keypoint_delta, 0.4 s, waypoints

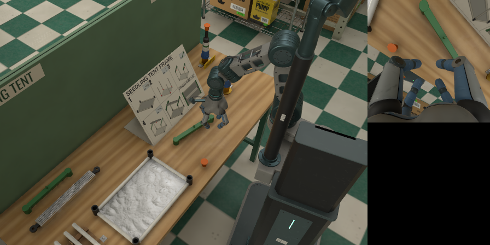R 134 1195 996, 1 100 0, 69 0 73, 55, tips 0 -37 158, 37 0 158, 0 37 158, -37 0 158. Base. Camera 1336, 0 77 64, 100 0 0

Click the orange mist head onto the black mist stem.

R462577362529500482468501517t500500500i500500500m500501500r500500500 B500500500
